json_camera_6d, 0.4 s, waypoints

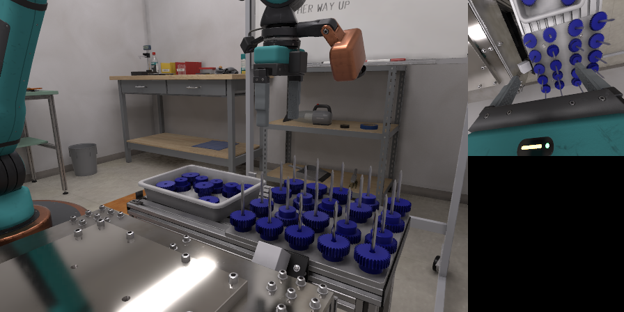R 85 -75 591, 1 97 25, 59 -21 78, 110. Camera 300, -1 -97 -25
{"arm": {"position": [0.085, -0.075, 0.591], "rotation": [-0.811, -0.138, 0.569, 0.585, -0.206, 0.784], "gripper": 0.110}}

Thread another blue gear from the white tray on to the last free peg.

{"arm": {"position": [0.098, -0.084, 0.591], "rotation": [-0.811, -0.138, 0.568, 0.585, -0.208, 0.784], "gripper": 0.110}}
